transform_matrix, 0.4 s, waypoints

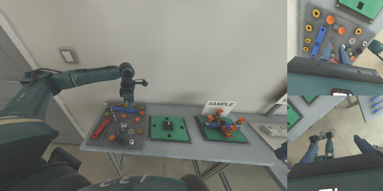R 331 -280 258, 0 0 -100, 0 -100 0, 110. L 437 268 128, 1 0 -100, -88 -48 -1, 23. Base. Camera 108 36 503, 72 33 -61, 42 -91 0
right matrix: 1.000 -0.002 0.001 0.331 -0.002 -1.000 0.001 -0.280 0.001 -0.001 -1.000 0.258; gripper: 0.110
left matrix: 0.477 -0.879 0.014 0.437 -0.879 -0.477 -0.003 0.268 0.009 -0.011 -1.000 0.128; gripper: 0.023
base: 0.000 0.000 0.000

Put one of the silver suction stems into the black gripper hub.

right matrix: 1.000 -0.002 0.000 0.331 -0.002 -1.000 0.000 -0.279 0.000 0.000 -1.000 0.258
left matrix: 0.533 -0.846 0.011 0.415 -0.846 -0.533 -0.002 0.402 0.007 -0.008 -1.000 0.110
